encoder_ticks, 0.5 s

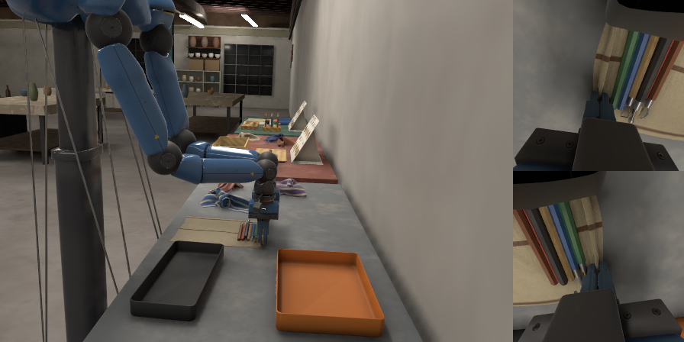R joints -27 16 70 0 -86 -63, 483 -12 813, 0 0 -100, 100 0 0, 7. L joints -13 10 79 0 -89 -77, 485 124 813, 0 0 -100, -100 0 0, 5. Torso joints 768. Base. Camera 517 -1359 1342, -4 97 -22, 100 5 4
1744,2231,2846,2049,1069,1329,7,1903,2160,2944,2048,1040,1169,5,768,0,0,2048

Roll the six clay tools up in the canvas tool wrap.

1739,2219,2871,2043,1062,1334,4,1900,2148,2966,2044,1036,1172,0,768,0,0,2048
